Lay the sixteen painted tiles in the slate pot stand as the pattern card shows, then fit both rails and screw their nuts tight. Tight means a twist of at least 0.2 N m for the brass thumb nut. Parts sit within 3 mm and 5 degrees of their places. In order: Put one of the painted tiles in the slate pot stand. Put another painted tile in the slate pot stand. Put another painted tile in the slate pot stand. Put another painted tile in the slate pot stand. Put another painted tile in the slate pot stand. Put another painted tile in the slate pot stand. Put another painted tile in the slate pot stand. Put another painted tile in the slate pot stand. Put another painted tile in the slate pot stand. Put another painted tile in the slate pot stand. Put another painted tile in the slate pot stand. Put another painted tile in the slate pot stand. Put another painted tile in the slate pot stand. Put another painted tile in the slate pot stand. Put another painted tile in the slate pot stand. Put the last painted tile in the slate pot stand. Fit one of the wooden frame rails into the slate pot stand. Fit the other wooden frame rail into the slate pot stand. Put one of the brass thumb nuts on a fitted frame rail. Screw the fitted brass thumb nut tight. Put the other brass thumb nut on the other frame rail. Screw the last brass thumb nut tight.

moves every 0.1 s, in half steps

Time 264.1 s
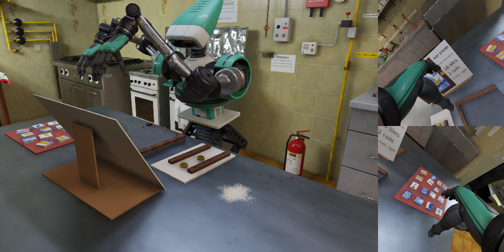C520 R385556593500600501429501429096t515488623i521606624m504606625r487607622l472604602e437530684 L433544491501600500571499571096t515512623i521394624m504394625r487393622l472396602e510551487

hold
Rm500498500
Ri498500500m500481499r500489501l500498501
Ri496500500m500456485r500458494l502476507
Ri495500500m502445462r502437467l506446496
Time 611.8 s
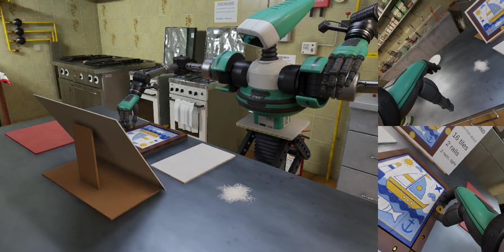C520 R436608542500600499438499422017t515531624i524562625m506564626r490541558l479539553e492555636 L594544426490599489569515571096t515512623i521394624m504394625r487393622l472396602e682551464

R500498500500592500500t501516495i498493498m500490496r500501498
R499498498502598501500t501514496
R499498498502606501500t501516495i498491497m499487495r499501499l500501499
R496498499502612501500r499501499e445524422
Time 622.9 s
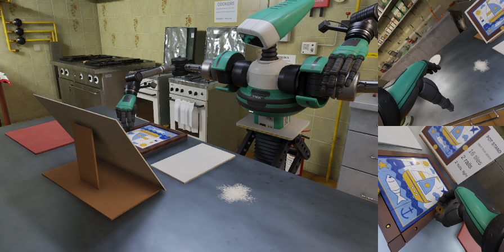C520 R436609542501600499476500403017t515531624i524562625m505563625r490540561l479539555e489556633 L594544426490599489569515571096t515512623i521394624m504394625r487393622l472396602e682551464

R502498499498586501500t503518494i498490497r500500497l500500498
R502498499500586500500t503518494m500490496l500500498
R503498497500590500500t503519494r500501498l500501498
R501498496502594501500
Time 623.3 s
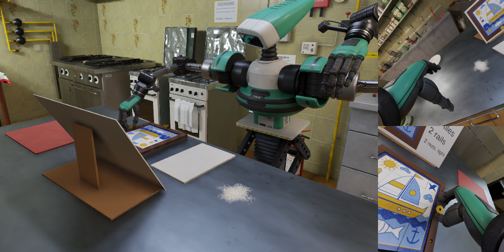C520 R435609542499600499417499444018t514531624i524562625m506564626r490540558l479540552e491555635 L594544426490599489569515571096t515512623i521394624m504394625r487393622l472396602e682551464

R501498496502600501500
R499498496501606502500m500489495r499501499l500501499
R499498496501608502500e446522418
R499498496502606501500
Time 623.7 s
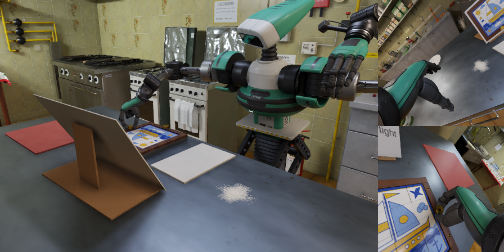C520 R435608542498600501402498518018t514530624i524562625m507564625r490541557l478541552e482560623 L594544426490599489569515571096t515512623i521394624m504394625r487393622l472396602e682551464

R499496498502598501500t504518494m499490496r500501499l500501499
R501498498502582501500
R501498498502548501500
R501496498502518501500
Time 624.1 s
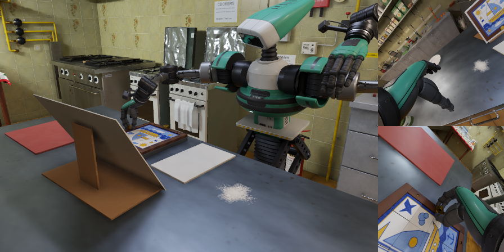C520 R435608541498600502421497562018t515530624i524562625m506564625r490542556l478542551e476563608 L594544426490599489569515571096t515512623i521394624m504394625r487393622l472396602e682551464

Rt503519494r500501499
hold
Rt502515495i498492497m500492497r500501500
R500498500500498500500t501505499i499497499m500497499r500500501
R499496502500494500500t500499500i500501500m500501500
